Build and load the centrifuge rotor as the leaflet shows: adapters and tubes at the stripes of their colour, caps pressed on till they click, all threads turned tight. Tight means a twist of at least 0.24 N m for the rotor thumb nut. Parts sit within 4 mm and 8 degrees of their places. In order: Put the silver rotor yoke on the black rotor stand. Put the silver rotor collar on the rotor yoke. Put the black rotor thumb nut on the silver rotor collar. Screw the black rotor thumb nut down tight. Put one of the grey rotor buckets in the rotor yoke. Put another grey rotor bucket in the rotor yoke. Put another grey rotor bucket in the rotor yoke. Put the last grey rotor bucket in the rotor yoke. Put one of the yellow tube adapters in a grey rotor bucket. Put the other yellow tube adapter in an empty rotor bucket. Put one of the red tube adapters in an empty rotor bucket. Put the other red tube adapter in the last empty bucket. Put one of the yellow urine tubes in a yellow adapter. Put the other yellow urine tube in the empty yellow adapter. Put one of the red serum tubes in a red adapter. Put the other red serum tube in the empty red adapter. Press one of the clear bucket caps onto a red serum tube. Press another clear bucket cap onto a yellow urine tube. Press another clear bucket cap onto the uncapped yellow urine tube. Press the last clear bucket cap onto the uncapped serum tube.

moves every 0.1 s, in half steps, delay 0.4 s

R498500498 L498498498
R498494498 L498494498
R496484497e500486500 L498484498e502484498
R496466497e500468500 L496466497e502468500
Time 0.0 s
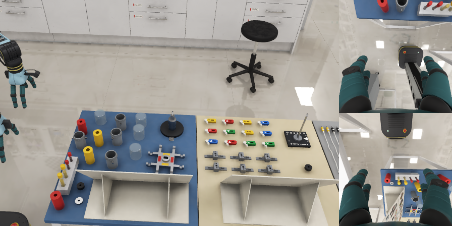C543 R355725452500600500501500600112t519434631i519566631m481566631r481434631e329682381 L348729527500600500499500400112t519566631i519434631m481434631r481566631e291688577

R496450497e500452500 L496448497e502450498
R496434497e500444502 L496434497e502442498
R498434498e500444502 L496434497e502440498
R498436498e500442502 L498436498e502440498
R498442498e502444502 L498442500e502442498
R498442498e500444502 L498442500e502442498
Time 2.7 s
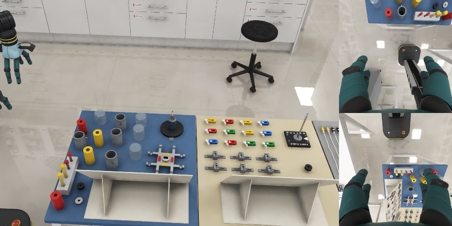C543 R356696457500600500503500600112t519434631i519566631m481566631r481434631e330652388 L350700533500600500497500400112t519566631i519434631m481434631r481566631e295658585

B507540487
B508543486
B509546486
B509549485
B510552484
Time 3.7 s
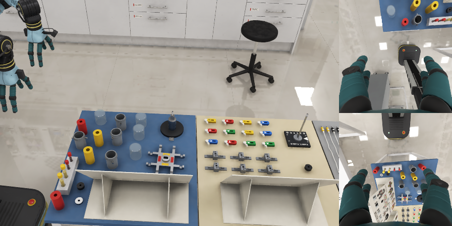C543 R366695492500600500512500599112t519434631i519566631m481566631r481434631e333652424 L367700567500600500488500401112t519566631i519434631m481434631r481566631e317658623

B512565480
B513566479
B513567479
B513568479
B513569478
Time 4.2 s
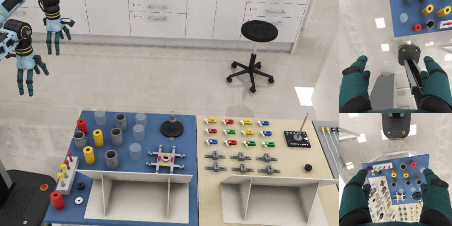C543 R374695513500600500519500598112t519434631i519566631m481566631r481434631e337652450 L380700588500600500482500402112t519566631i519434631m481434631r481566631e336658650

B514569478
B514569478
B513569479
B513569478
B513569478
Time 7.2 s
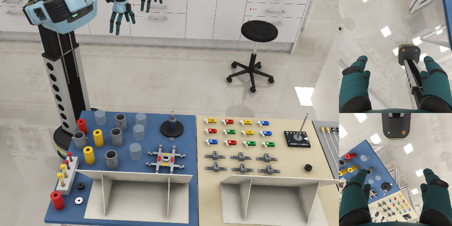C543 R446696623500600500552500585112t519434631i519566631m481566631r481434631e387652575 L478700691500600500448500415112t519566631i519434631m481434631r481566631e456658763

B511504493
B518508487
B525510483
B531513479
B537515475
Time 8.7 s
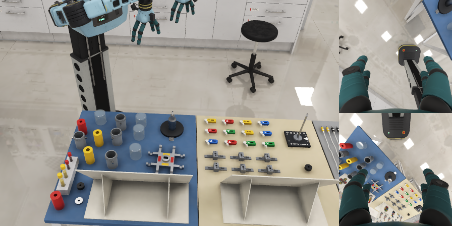C543 R481695594500600500570500571112t519434631i519566631m481566631r481434631e413652560 L528700653500600500430500429112t519566631i519434631m481434631r481566631e522658728

B557522461
B554521463
B551520466
B547519468
B542517471
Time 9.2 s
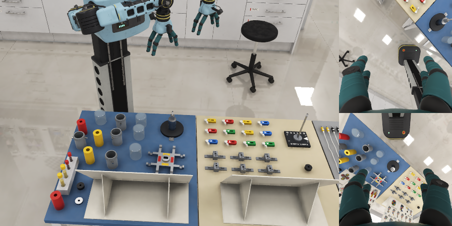C543 R499695570500600500580500560112t519434631i519566631m481566631r481434631e427652546 L554700621500600500420500440112t519566631i519434631m481434631r481566631e559658696

B536515475
B530512480
B524510484
B518507488
B511505492
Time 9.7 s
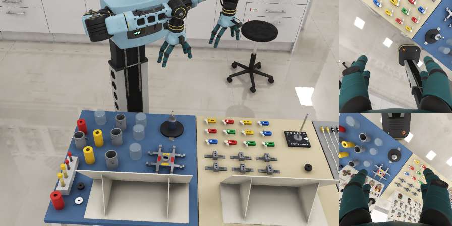C543 R511696550500600500586500551112t519434631i519566631m481566631r481434631e436652535 L572700595499600500414500449112t519566631i519434631m481434631r481566631e585658669

hold
hold
hold
hold
hold
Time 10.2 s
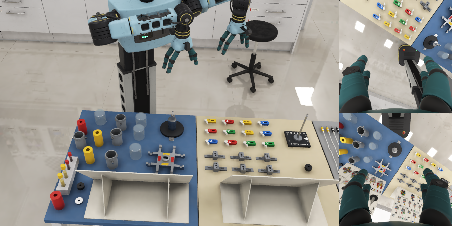C543 R514696543500600500588500548112t519434631i519566631m481566631r481434631e439652530 L577700585500600500412500452112t519566631i519434631m481434631r481566631e593659659

R499504496t500501500i500499500m500499500r500501500 L500502500500498500500
R494518489500502500500t500512500i500488500m500488500r500512500 L505512515500486500500
R490538478500504500500 L510526532500470500500
R485564461500510500500t500507500i500494500m500494500r500506500 L519542552500446500500
R481586446500514500500t500508501i500486502m500486502r500514502 L526552561500428500500
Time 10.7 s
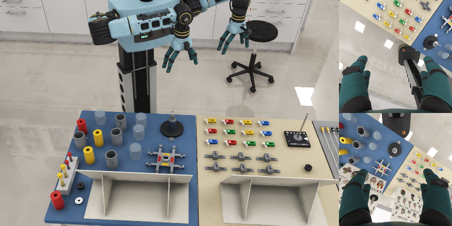C543 R514696543500600500588500548112t519434631i519566631m481566631r481434631e439652530 L576700586500600500412500452112t519566631i519434631m481434631r481566631e593658659

R480606431500518500500t500502500i500498500m500498500r500502500e473548479 L527558566500414500500
R477618425500520500500t500511501i500484501m500484501r500516501e473554479 L527558564500408498500
R474626420498524500500t500498499i500503498m500503498r500497498e475554481 L527558564502404498500
R472628418498526500500t500509500i500487500m500487500r500513500e477556484 L527556566502404498500
R472630418498528500500t500495499i500507499m500507499r500493499e482558487 L526558568502406500500e469572561
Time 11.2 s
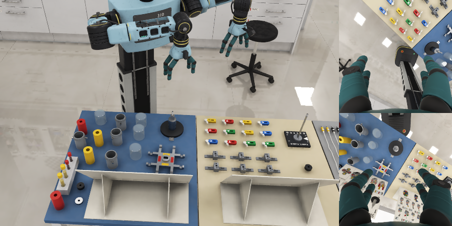C543 R512706536499600500590500543088t519448632i519552633m481552633r481448633e436659527 L580707594499600499430499428112t519566631i519434631m481434631r481566631e593670669

R474630418498528498500i500506499m500506499r500494499e488558490 L528560570502408500500e460562564
R474630418498528498500 L527556566502420498500e459546560
R474630416498528498500 L524546557502438498500e463530550
R474630416498528500500 L516530537502462498500e476516532
R474630416498528500500 Le489504516
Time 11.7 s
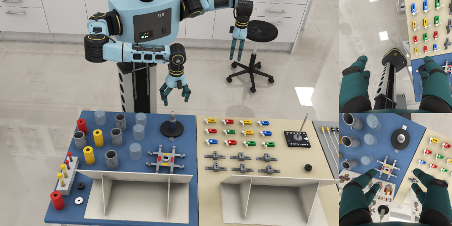C543 R508734518499600501597501525082t519450632i519548632m481548632r481452632e432670524 L587720608499600499495499400112t519566631i519434631m481434631r481566631e588686682

R476630418498526500500
R476630420498526500500
R478626431496522499500
R480620442496520497500
R485604459496514497500
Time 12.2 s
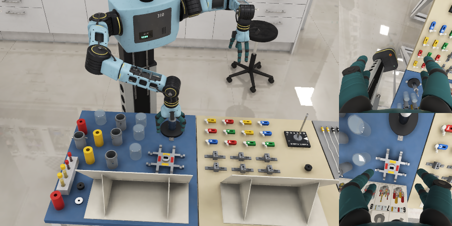C543 R503760502499600502600501506089t519447631i519552631m481552631r481448631e434683524 L590726615500600500523500403112t519566631i519434631m481434631r481566631e583691689

R490582474496510497500
R494552487
R497526495
R498508500498502500500
hold
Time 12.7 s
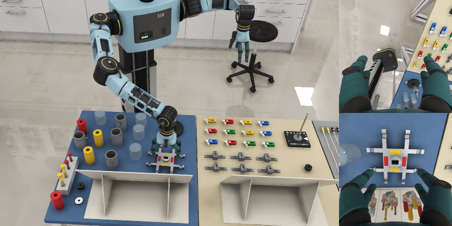C543 R500784490500600501600501493089t519447631i519553631m481553631r481447631e441697527 L590726615500600500523500403112t519566631i519434631m481434631r481566631e583691689

hold
hold
hold
hold
L495498503
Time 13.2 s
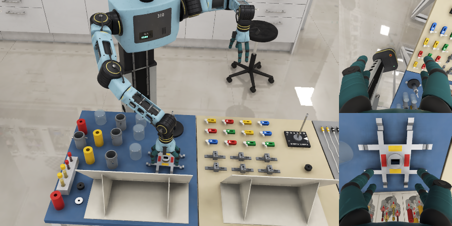C543 R500787490500600500600500492089t519447631i519553631m481553631r481447631e442699528 L590726615500600500523500403112t519566631i519434631m481434631r481566631e583691689

hold
hold
L496498501
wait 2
R495514503e507504505
R495530505e512512510
R495546505
R497552504
R498550502
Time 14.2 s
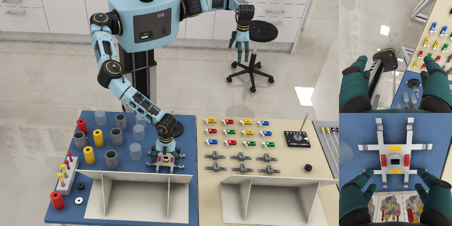C543 R500787490500600500600500492089t519447631i519553631m481553631r481447631e442699528 L590726615500600500523500403112t519566631i519434631m481434631r481566631e582691689

R498540502498500498500
R498526502
hold
hold
hold
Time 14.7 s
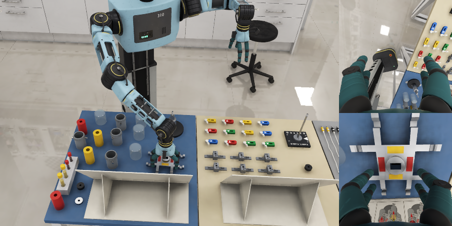C543 R500796490499600501600501492089t519447631i519553631m481553631r481447631e447705531 L590726615500600500523500403112t519566631i519434631m481434631r481566631e582690689

hold
Rt500511500i500488500m500488500r500512500
hold
Rt500511500i500489500m500489500r500511500
Rt500507500i500487500m500487500r500512500
Rt500521498i500466495m500466495r500533495
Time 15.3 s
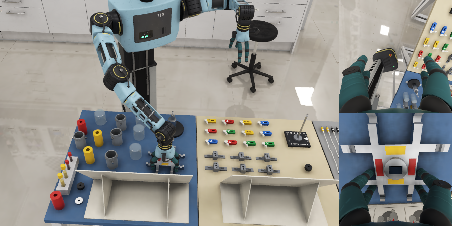C543 R500799490500600500600500492080t519453631i519548631m481548631r481452631e447706532 L590726615500600500523500403112t519566631i519434631m481434631r481566631e582690689

Rt500535493i500448484m500448484r500551484
R496496501t500537491i500445481m500445481r500554481
R496492501i500446481m500446481
R498480502t500534493i500448483m500448483r500551483
R498462502t500531494i500450485m500450485r500548485
R498434502500498500500t500530494i500452486m500452486r500546486
R498404502t500529495i500454487m500454487r500545487
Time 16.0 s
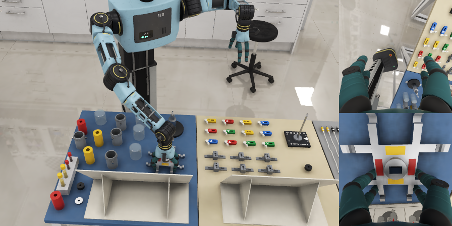C543 R500799490501600500600499492070t519458631i519544631m481544631r481458631e447706532 L590726615500600500523500403112t519566631i519434631m481434631r481566631e582690689

R497372506502498500500r500544488e455424468
R499352516502498500500t500528495i500455488m500455488r500543488e453412469
R503352541e456412474
R507364572502496500500i500456488m500456488r500543489e455424482
R512392604r500542489e465438490 Le503502496
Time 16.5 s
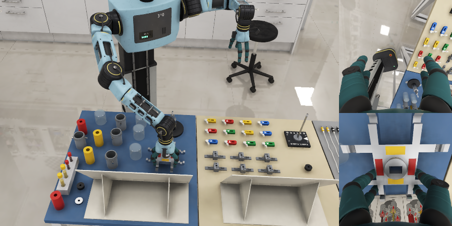C543 R500786490500600499600500493070t519457631i519544631m481544631r481457631e440698527 L590726615500600500523500403112t519566631i519434631m481434631r481566631e582690689

R517426631e479452494
R518458648504498501500
R520480658504496501500
R521492656t500527496i500457489m500457489
R520502650
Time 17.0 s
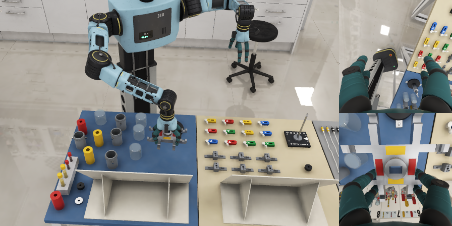C543 R502761504501600498600499494070t519457631i519544631m481544631r481457631e431682523 L590726615500600500523500403112t519566631i519434631m481434631r481566631e582691689

R515510631e538502505
R512520604504498501500
R506522568
R501516539
R499506516
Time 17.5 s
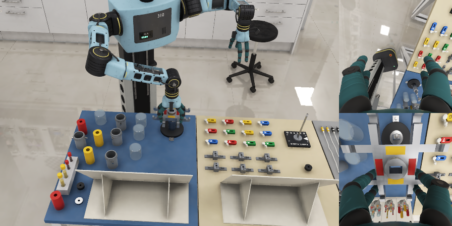C543 R507760534500600499600500496070t519457631i519544631m481544631r481457631e435681524 L590726615500600500523500403112t519566631i519434631m481434631r481566631e583691689

hold
hold
hold
R495512503502500498500
R495528505505500497500
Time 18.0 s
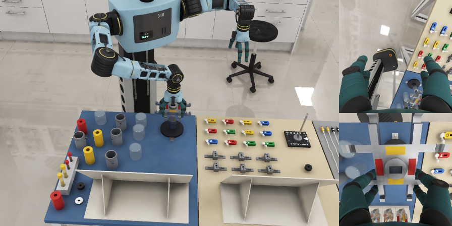C543 R508764542500600500600500497070t519457631i519544631m481544631r481457631e438682524 L590726615500600500523500403112t519566631i519434631m481434631r481566631e583691689

R493544505
R495552503
R496554501
R498552502
R498544502
R498534502
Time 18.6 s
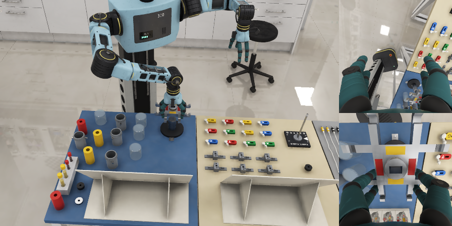C543 R507769543501600502600499497070t519457631i519544631m481544631r481457631e438686524 L590726615500600500523500403112t519566631i519434631m481434631r481566631e583691689

R496522501
hold
hold
hold
hold
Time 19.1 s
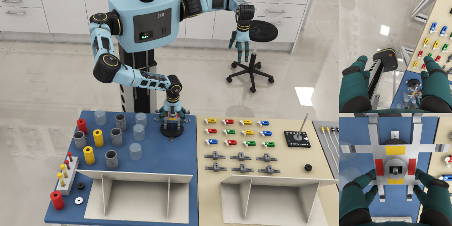C543 R507779543501600502600499497070t519457631i519544631m481544631r481457631e440691525 L590726615500600500523500403112t519566631i519434631m481434631r481566631e583691689

R498498502500500500500t500514499i500477498m500477498r500522498
Rt500499500i500499500m500499500r500499500
Rt500498500i500502500m500502500r500498500
Rt500496500i500504500m500504500r500496500
Rt500493500i500507500m500506500r500494500
Rt500493500i500507500m500507500r500494500
Rt500496500i500503500m500503500r500496500
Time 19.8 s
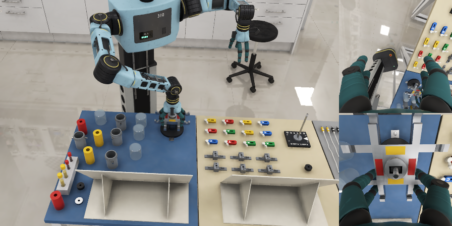C543 R507780543501600501600499497073t519456631i519545632m481545631r481456631e440691525 L590726615500600500523500403112t519566631i519434631m481434631r481566631e583691689

Rt500499500
R498492502t500501500
R498480502e500484498
R498464502
R498452502
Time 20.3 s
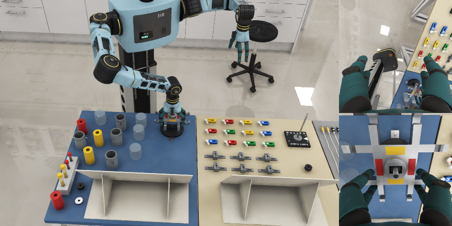C543 R507780543501600502600499497087t519448631i519551632m481551631r481449631e440691525 L590726615500600500523500403112t519566631i519434631m481434631r481566631e583691689

R498452500
hold
hold
hold
R498498502
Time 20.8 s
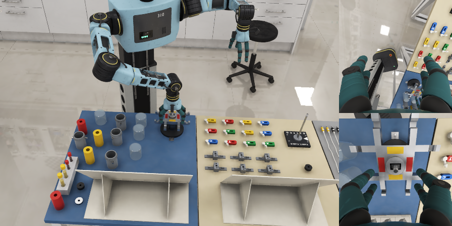C543 R507772543501600502600499497086t519449631i519551632m481551631r481449631e439687525 L590726615500600500523500403112t519566631i519434631m481434631r481566631e583691689

hold
R494498499t500506500i500496499m500495499r500505499
R480494488500494500500t500513500i500490499m500489499r500511499
R460490473500488500500i500489500m500489500r500511500
R435482454500478500500t500512500i500488500m500488500r500512500
R413478440498470500500t500512500i500488500m500487500r500513500e414470491
R395472426498460500500t500511500i500488500m500488500r500512500
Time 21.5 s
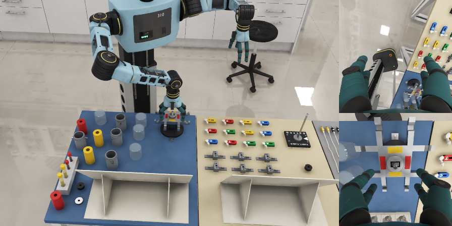C543 R507771543501600502600499497081t519452631i519549631m481549631r481451631e438686524 L590726615500600500523500403112t519566631i519434631m481434631r481566631e583691689

R385470418500452500500t500505500i500489500m500490500r500506500
R377468413500444502500t500504500i500495500m500495500r500505500
R376466411500440502500t500501500i500499500m500499500r500501500
R374468410500436502500t500507499i500491498m500491498r500511498
R374468410500434502500t500501500i500498500m500498500r500503500e394484536
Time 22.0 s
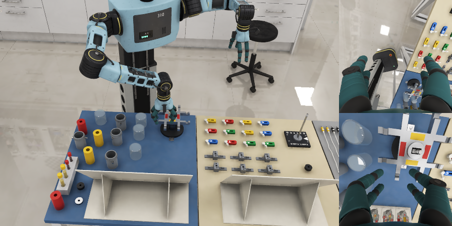C543 R493768532501600501599498515046t519471631i519532631m481531631r481469631e420681523 L590726615500600500523500403112t519566631i519434631m481434631r481566631e582691689

R374468410500432502500t500506499i500490498m500490498r500509498e401486541
R374466410498430502500t500498501i500502501m500502501r500498501e415490542
R374466410498430502500e421494545
R374466408498432502500i500504501m500505501e434500541
R374468410498434502500t500498500e444502539
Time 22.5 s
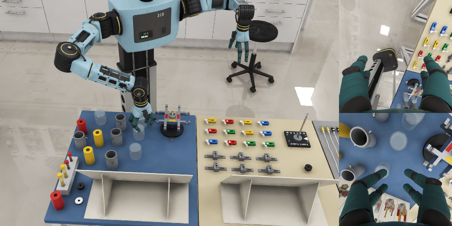C543 R469761514501600502584498555034t519475631i519525631m481524630r481476630e396678529 L590726615500600500523500403112t519566631i519434631m481434631r481566631e582690689

R374468408498434502500e455498535
R374468410498438502500
R374466410498442502500
R381466414498448502500
R388470421500456502500
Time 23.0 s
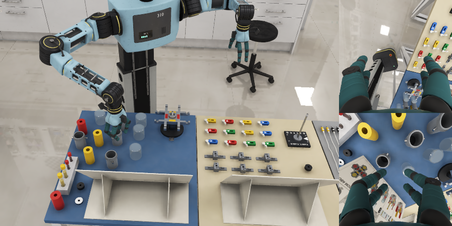C543 R444754496501600501549499587037t519474631i519526631m481526631r481474631e382677538 L590726615500600500523500403112t519566631i519434631m481434631r481566631e583691689

R408474435500464502500
R426480448498474502500
R453486467498484502500
hold
hold
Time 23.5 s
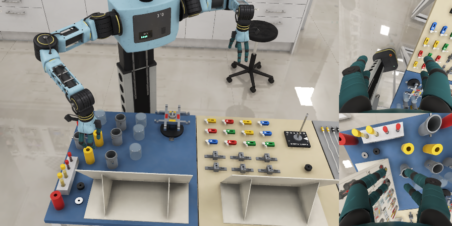C543 R419748477501600501512499599037t519473631i519526631m481527631r481474631e379677540 L590726615500600500523500403112t519566631i519434631m481434631r481566631e583691689

hold
hold
hold
hold
B503498500
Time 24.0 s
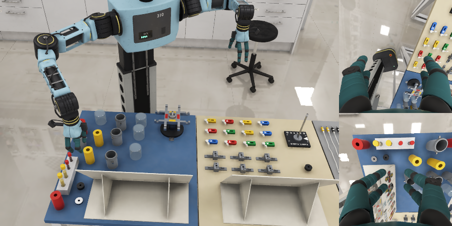C543 R413746473500600500505500600037t519473631i519526631m481527631r481474631e379677540 L590726615500600500523500403112t519566631i519434631m481434631r481566631e583691689

B513490500
B526480499
B537472498
B543469498
B543469498
B536473499
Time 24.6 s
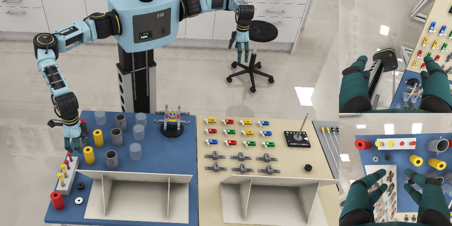C543 R412745469500600499505501600037t519473631i519526631m481527631r481474631e378677534 L589726611500600499523499403112t519566631i519434631m481434631r481566631e582691682

B524482499
hold
hold
hold
hold
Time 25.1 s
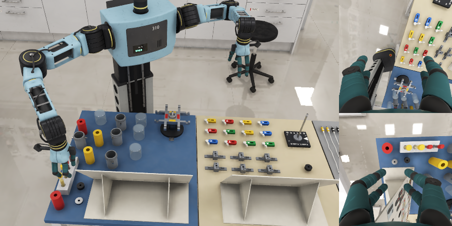C543 R407748441500600501505499600037t519473631i519526631m481527631r481474631e374677511 L585726582500600501522501403112t519566631i519434631m481434631r481566631e578691659

hold
hold
hold
hold
hold
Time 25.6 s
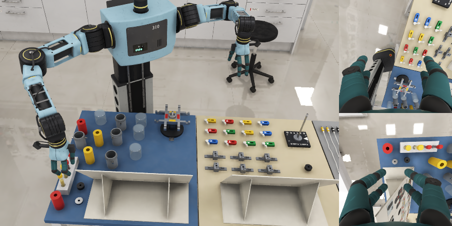C543 R408746444500600500505500600037t519473631i519526631m481527631r481474631e374677511 L586726585500600500522500403112t519566631i519434631m481434631r481566631e579691658

hold
hold
hold
hold
R497520504
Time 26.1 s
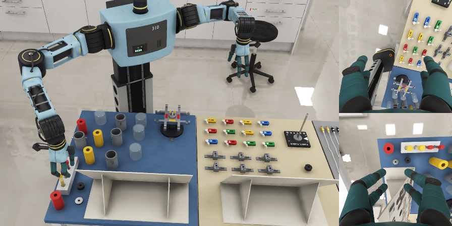C543 R407746443500600500505500600037t519473631i519526631m481527631r481474631e374677511 L585726585500600500522500403112t519566631i519434631m481434631r481566631e579691658

R497546504
R497580504
R498608502
R498630502
R497644504
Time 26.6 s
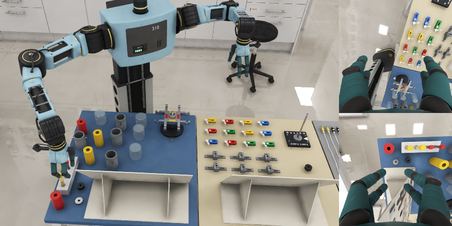C543 R407749443500600500505500600037t519473631i519526631m481527631r481474631e374678511 L585726585500600500522500403112t519566631i519434631m481434631r481566631e579691658

R495644505e544544469
R495636505e548546472
R495616503
R497592504
R497558504
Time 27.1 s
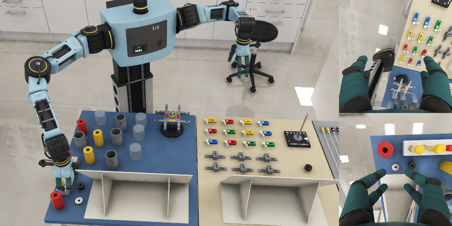C543 R407774443500600501505499600037t519473631i519526631m481527631r481474631e381685506 L585726584500600500522500403112t519566631i519434631m481434631r481566631e579691658

R500528502
hold
hold
hold
R500516502
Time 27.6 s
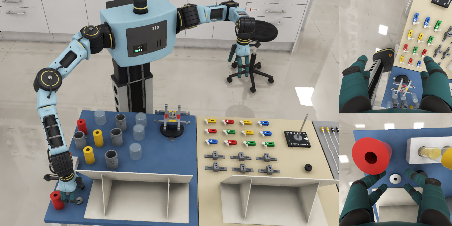C543 R407792444500600501505499600037t519473631i519526631m481527631r481474631e387692503 L585726584500600500522500402112t519566631i519434631m481434631r481566631e579691658

R500532502498498502500
R500544502
R498542502
R500528502
R500514502
hold
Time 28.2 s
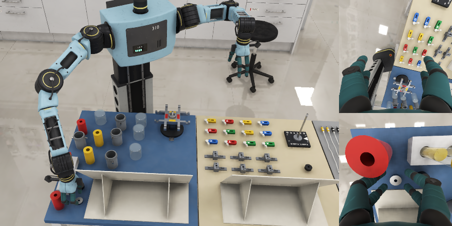C543 R407795443500600500505500600037t519473631i519526631m481527631r481474631e389694502 L585726584500600500522500403112t519566631i519434631m481434631r481566631e579691658

Rr500499500
hold
Ri500501500
Rt500505500i500495500m500496500r500505500
hold
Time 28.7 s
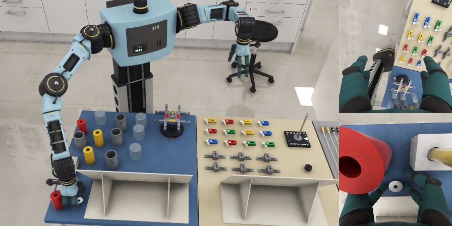C543 R407799443500600499505501600037t519473631i519526631m481526631r481474631e391697502 L585726585500600500522500402112t519566631i519434631m481434631r481566631e579691658

Rt500505500
Rt500505500i500495500m500496500r500505500
Rt500505500i500495500m500496500r500505500
Rm500496500r500505500
Rt500501500i500499500m500498500r500502500
Rt500503498i500495498m500493498r500507497
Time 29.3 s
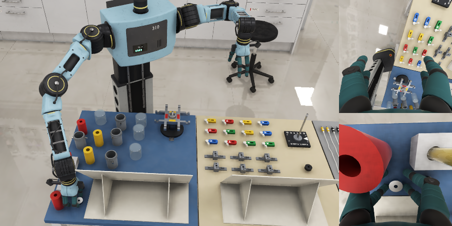C543 R407799443499600499505501600027t519479631i519522631m481524631r481478631e391697502 L586726585500600500522500403112t519566631i519434631m481434631r481566631e579691658

Rt500506498i500491497m500488497r500512496
Rt500507497i500489496m500486496r500514495
Ri500492497
Rr500512496
hold
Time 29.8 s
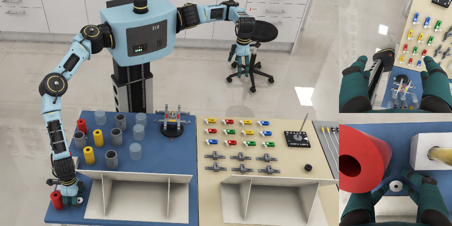C543 R407799444500600499505501600015t519484630i519515630m481523631r481480631e391697502 L585726585500600500522500403112t519566631i519434631m481434631r481566631e579691658

hold
Ri500501500
hold
hold
Ri500500501
Ri500499500
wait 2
R498480502
R498452502500496500500
R498412500500492500500e457444511
R500382502500484500500e448436517
